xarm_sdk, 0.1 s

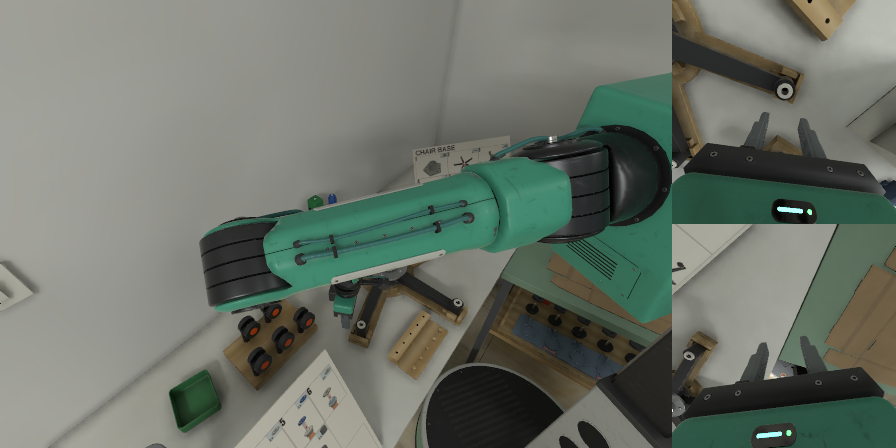R 452 -207 167, 0 0 -100, -45 -89 0, 47. L 298 472 104, 0 1 -100, -87 50 0, 43. Base. Camera -168 610 852, 74 -19 -65, -30 -95 -5
right.set_servo_cartesian([451.9, -206.9, 167.2, 179.7, 0.0, -27.0])
right.set_gripper_position(365)
left.set_servo_cartesian([297.7, 472.3, 104.1, 179.7, 0.8, -120.1])
left.set_gripper_position(335)
base.move(0.0, 0.0, 0.0)

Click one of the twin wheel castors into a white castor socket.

right.set_servo_cartesian([452.1, -206.8, 167.1, 179.7, 0.1, -27.0])
left.set_servo_cartesian([317.1, 517.5, 120.1, 179.7, 1.8, -97.1])
left.set_gripper_position(381)
